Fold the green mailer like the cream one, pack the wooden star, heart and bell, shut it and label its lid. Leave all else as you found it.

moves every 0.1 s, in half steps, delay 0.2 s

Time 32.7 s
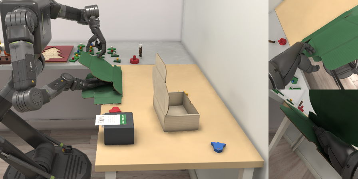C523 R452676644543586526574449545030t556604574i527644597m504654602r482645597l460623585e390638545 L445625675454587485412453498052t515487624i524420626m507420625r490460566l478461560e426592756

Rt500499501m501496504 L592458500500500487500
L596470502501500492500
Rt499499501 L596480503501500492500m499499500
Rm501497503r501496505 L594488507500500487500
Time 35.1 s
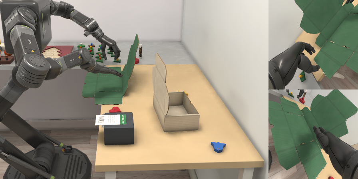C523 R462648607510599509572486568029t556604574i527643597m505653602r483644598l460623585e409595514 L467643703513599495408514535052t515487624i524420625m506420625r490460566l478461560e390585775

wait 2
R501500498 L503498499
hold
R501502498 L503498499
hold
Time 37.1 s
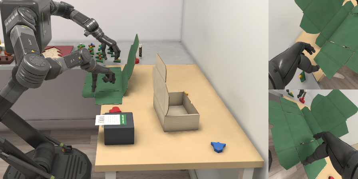C523 R462648607510599509572486568096t520489623i524606624m506606625r490540569l478539561e408595514 L467643703513599495407514535052t515487624i524420625m506420625r490460566l478461560e390585775

R518500542490458497500i500496500m500495500 L442536414475510467500t500493500i499504500m500504500l500500499
R519500544491456495500i500498500m500497500 L439528415478510464500t500501500i500501500m500501500r500500501l500500501
R520500542491456495500 L437518421481506460500e457574478
R520500542491456495500t500501500i500497500m500498500r500500499 L437512423484504459500m500499500
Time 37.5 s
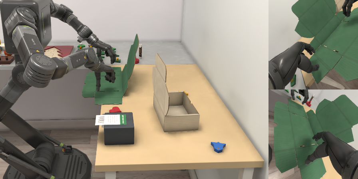C523 R464649612510599507558489580087t515496624i524598625m506599625r490540567l478539560e415595517 L461648691526595484412530536046t515483624i523422625m506422625r490460566l479461559e387592774

R518502542490458497500t500496499i500499500m500499500 L433504426484502457500
R518502542490458497500t500499500 L427500428488500458500
R518504542490458497500t500509501i500496501m500495500r500500498l501501499 L416494429493496464500
R519510540491458495500t500502500i500501500m500501500r501500500l501500500e552494546 L413496430495496475500
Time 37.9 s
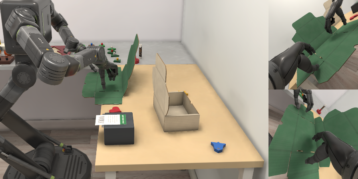C523 R468649620511599504533493594084t515496625i524595626m506596625r490540566l478539560e425595524 L449651676548583472424556534046t515484624i523422625m506422625r490460567l479461560e377607769

R517528539491460495500t500503500i500498500m500498500 L431506440501496492500
R515542532493468496500t500497499i500503499m500503500r500500501 L457516457504498501500
R510550520496480499500t500498499 L482514477
R506544508498490499500 L494506492501500503500
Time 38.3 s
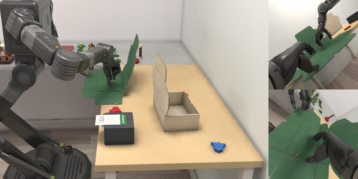C523 R471652629514599501503499600079t515500625i524593626m506594625r491540566l479539560e437596535 L433651662562573472433568530047t515484624i523422625m506422625r490460567l479461560e363621757

R502526501
hold
hold
hold
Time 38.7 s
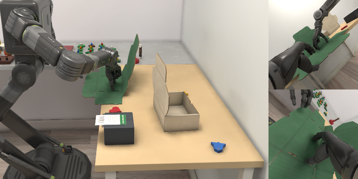C523 R472657631515599502496499600083t514498624i523595625m506596625r490540566l479539560e438598537 L432652660561574473433567531047t515484624i523422625m506422625r490460567l479461560e362622756

hold
Ri501502500
Rt501500500 L506500502
Ri501503500
L506500502
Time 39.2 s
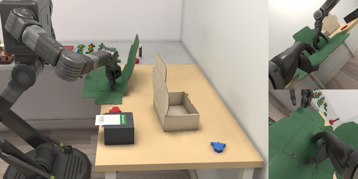C523 R472657631514599502496498600083t514498624i523595625m506596625r490540566l479539560e438598537 L432652660561574473433567531047t515484624i523422625m506422625r490460567l479461560e362622756

hold
Rt501500501i501504500
hold
L504508501e508500501
L510530501
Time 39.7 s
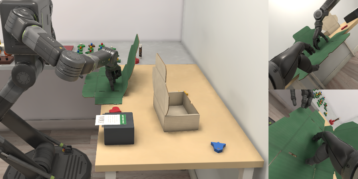C523 R472657631514599502496498600082t515498625i524595626m506596625r490540566l479539560e438598537 L432652660561574473433567531047t515484624i523422625m506422625r490460567l479461560e363622756

Ri500502500m500499500 L523542501
Rt500505500i500499500m500496500r500501498l500501499 L542530501
Rt500510501i500496500m500494500r500500497l500500497 L547508503500502500500
Rr500500497l501500497 L537492502500510500500
